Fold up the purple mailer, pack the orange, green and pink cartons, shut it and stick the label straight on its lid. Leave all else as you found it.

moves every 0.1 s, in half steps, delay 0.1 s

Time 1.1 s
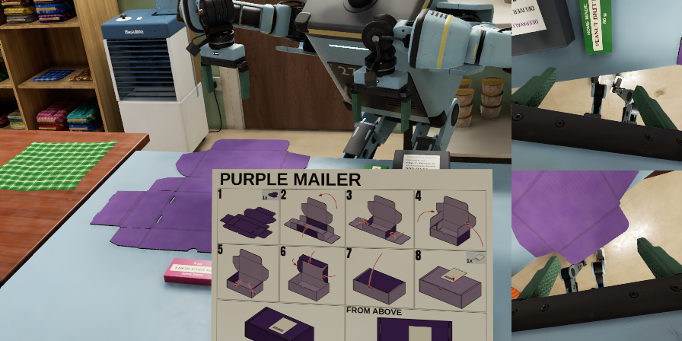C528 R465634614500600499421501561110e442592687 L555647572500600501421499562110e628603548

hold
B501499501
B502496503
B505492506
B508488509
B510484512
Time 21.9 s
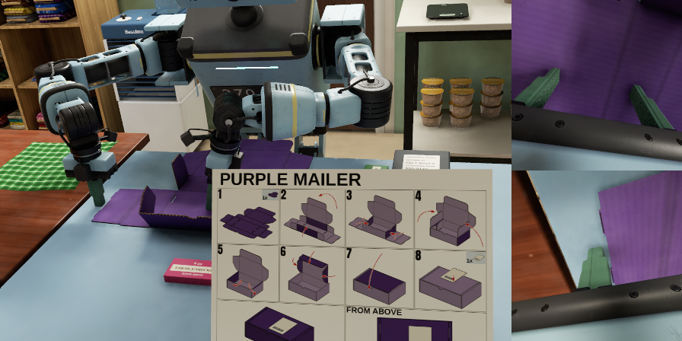C528 R386674556500600499597500475000e351618625 L456673552475597507524500597102e546625557

R516502496499502488500
R510500498494500477500
R510496498491498463500
R512494497488498453500
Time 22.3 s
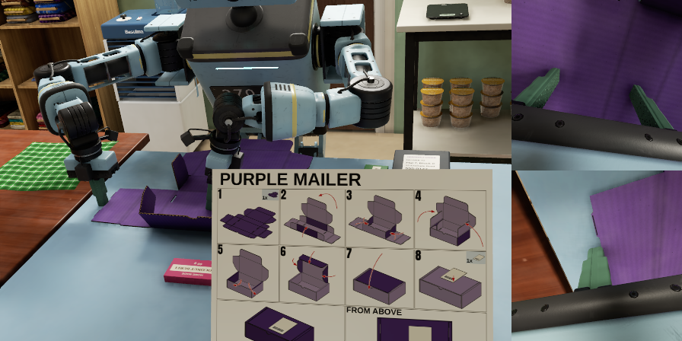C528 R387674555505600498596495474000e350619626 L456673552475597507524500597102e546625557

R512490497487498450500
R514488497487498450500e483516539
R517486496491498455500
R519486495492498461500
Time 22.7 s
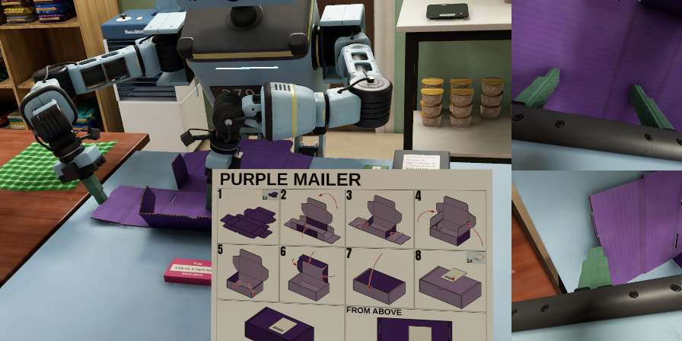C528 R388671555540591489588458477000e346624635 L456673552475597507524500597102e546625557

R525486494493498473500
R533484492496500484500
R538482488
R536484489
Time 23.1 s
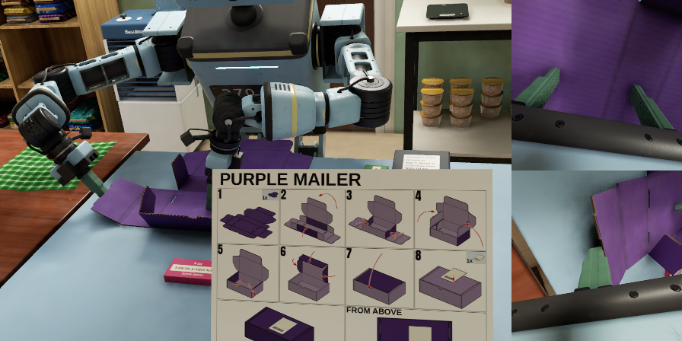C528 R392668554557580484578441479000e345626638 L456673552475597507524500597102e546625557

R532486490
R527488491
R523478492499498494500
R519464493498498490500
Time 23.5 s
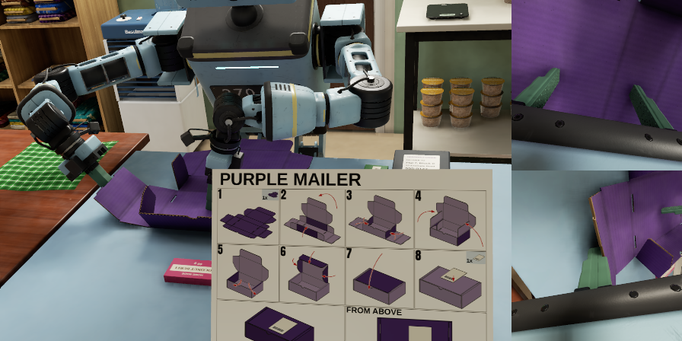C528 R398664553558580484577440479000e346625636 L456673552475597507524500597102e546625557

R519456493497500488500e500486498
R526452489496500484500
R538450486495500481500
R549452483495500481500
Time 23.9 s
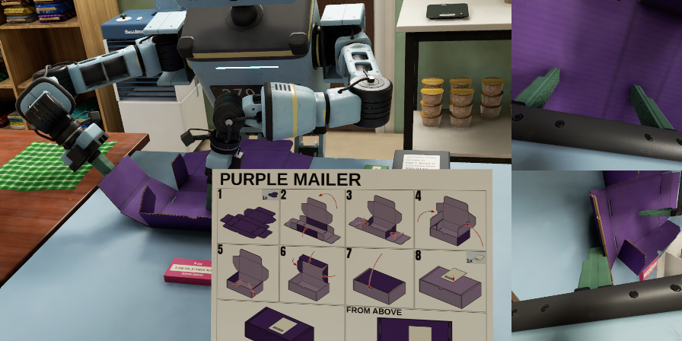C528 R402655552565574483572433482000e346623635 L456673552475596507524500597102e546625557

R561460480495500481500
R567470479495500481500e512504476
R565482479498500484500e514504474
R563488480499500488500e515504471
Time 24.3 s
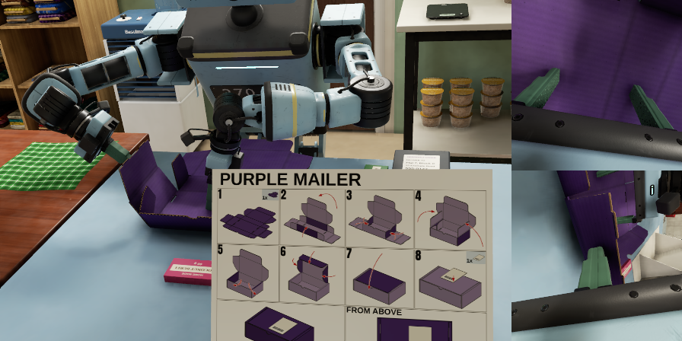C528 R415646549575563480562423484000e348624631 L456673552475596507524500597102e546625557

R559496481498500492500
R552502485
R529504491
hold
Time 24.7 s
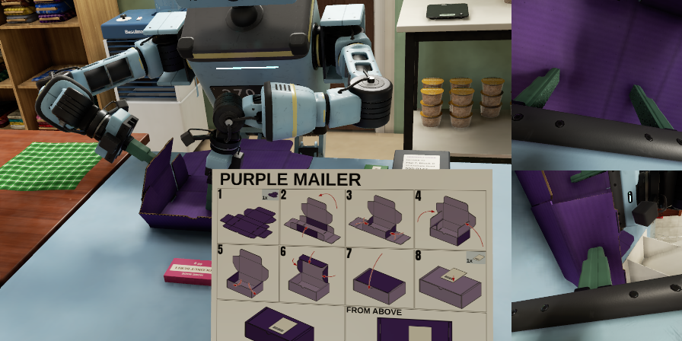C528 R428644545578559479557419485000e352625625 L456673552475596507524500597102e546625557

R499502496
hold
hold
hold
R499504494
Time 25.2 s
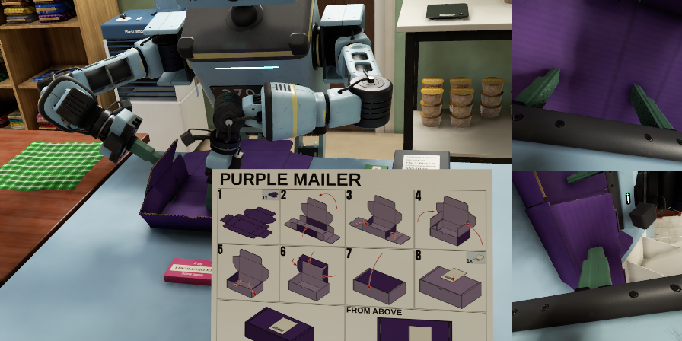C528 R429644545578559479557419485000e352625624 L456673552475596507524500597102e546625557

hold
R499506494
hold
R497504497
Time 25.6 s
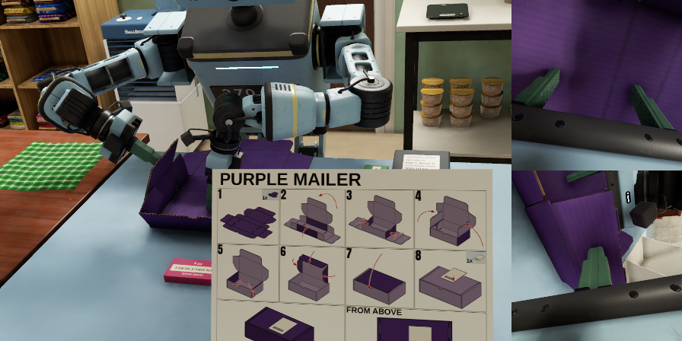C528 R429644544578558479557419485000e352626624 L456673552475596507524500597102e546625557

hold
R484498500501500504500
R455484509502500508500
R438470514507504511500e485468520
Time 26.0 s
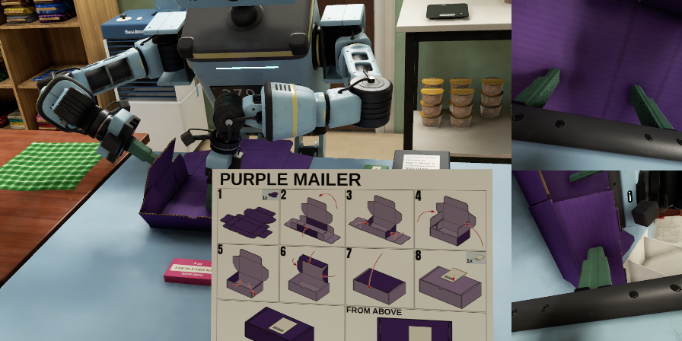C528 R428644545578560480558420485000e352625624 L456673552475596507524500597102e546625557

R441464511516512514500e488456518
R458456507528522522500
R476448502542534526500
R501456498548546527510
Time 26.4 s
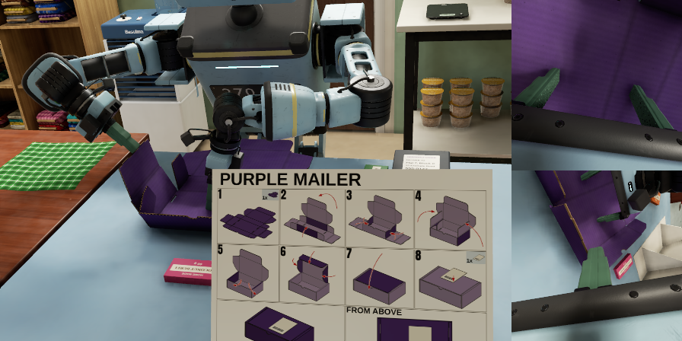C528 R416634548566573481565432466000e350616627 L456673552475597507524500597102e546624557

R531480490545558524507
R550500485540564521504e541444457 Le500512500
R556506484540566519500e550444452
R556506486538566519503e557448450
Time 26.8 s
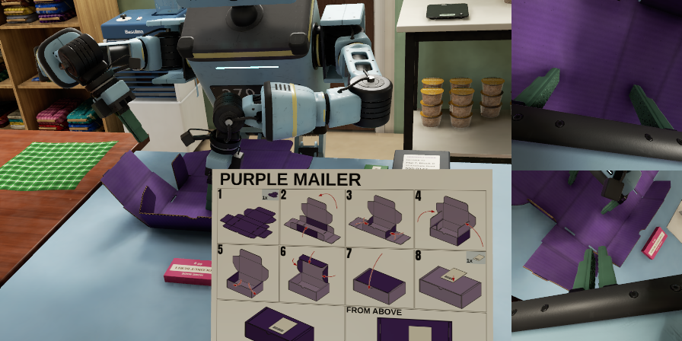C528 R423630546545588484549461422007e357603618 L456673552475596507524500597102e546624557

R557506488538566519500e567450448
R554520486535566516518
R546552484528564513500
R535578483519558512529
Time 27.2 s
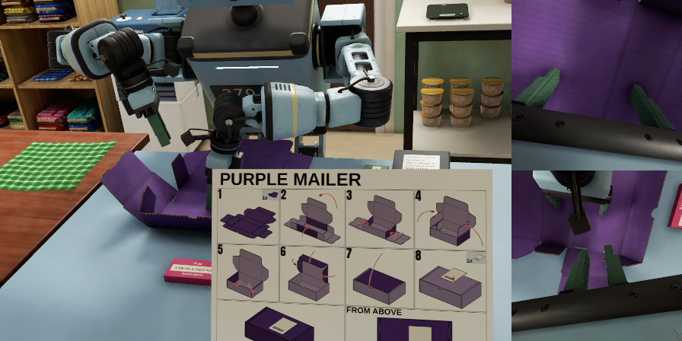C528 R434632544528596491512488401023e371593608 L456673552474596507524500597102e546624557

R527594485515548509500e532516471
R518600489510534506540
R507604494505516503533
R500602498502504500530
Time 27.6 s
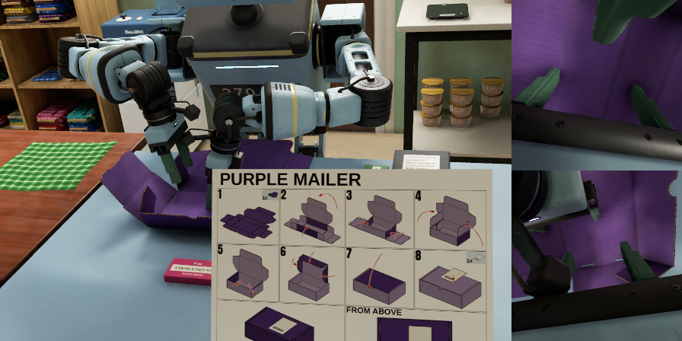C528 R441654542518598495475500403073e378597601 L456673552474596507524500597102e546624557

R498586499e495540495
R500570498e499526496 L500516498498498500500
R500560498 L500492500
R500542498 L510466498498504500489
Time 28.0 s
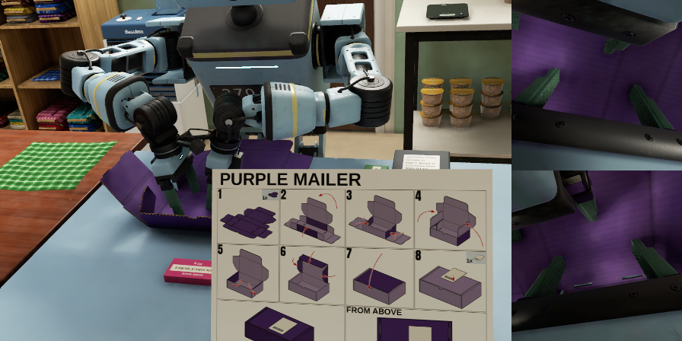C528 R441672542519598495474500403096e378606599 L456673552475597507524500597102e546624557

R500524502 L528440489495516505500
L551442474492526510478e563476503
L570460459491536515500e583488508
L581472454492542517478e593502515
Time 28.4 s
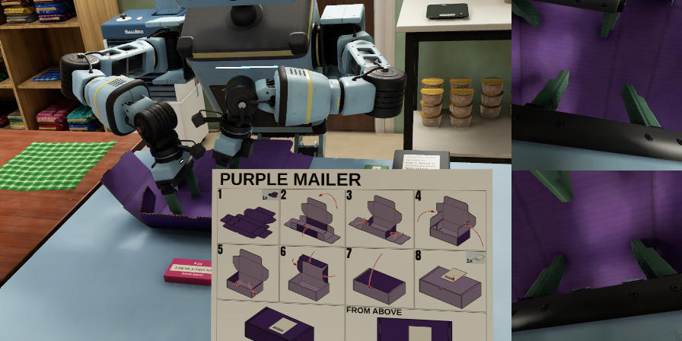C528 R441673541519598495474500403095e378608599 L464662548471595506537506593073e553620557

L587476451490544517500
R500524502 L582480448488544518479
L577490437484548519500
L571500430480550520482
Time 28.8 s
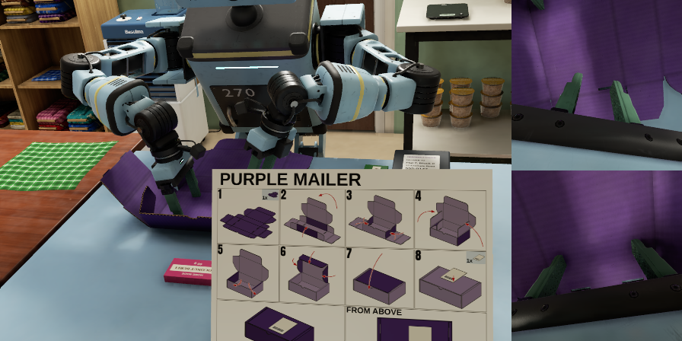C528 R441673541519598495474500403095e378608599 L482657537460591509564521574039e572621561

L567508425478552520500
L565510423478552518484e526512514
L567510423476552519500e514508507
L556512422474552521490e498512500
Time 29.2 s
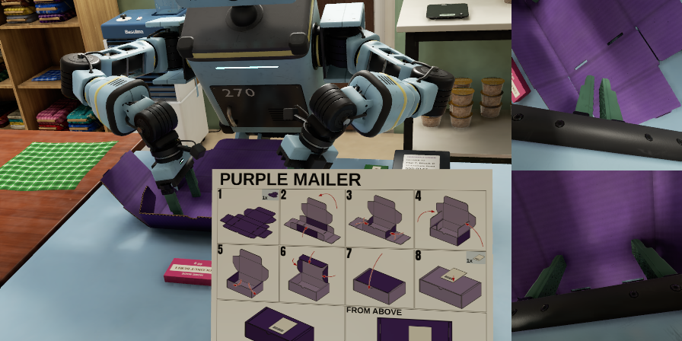C528 R441673541519598495474500403095e378608599 L497658521451586511582541540008e580625565

L535518419474548521500
L509520421476544519500
L487524425478536518500
L472524431479532516500
